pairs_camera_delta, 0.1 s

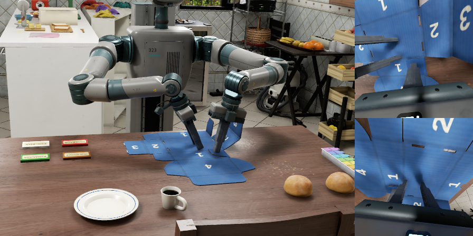R 77 97 1777, 37 84 39, -25 -32 91, 46. L 146 114 1729, -25 93 26, 93 17 31, 0. Base. Camera 672, 5 -95 -32

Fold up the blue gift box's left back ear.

R: position x=-1 y=+16 z=+6 rotation rx=-0.1 ry=-0.1 rz=+0.7 | L: position x=+15 y=-21 z=-4 rotation rx=+0.7 ry=+1.0 rz=-2.8 grip=+1 | base forward=+0 left=+0 turn_left=+0.0
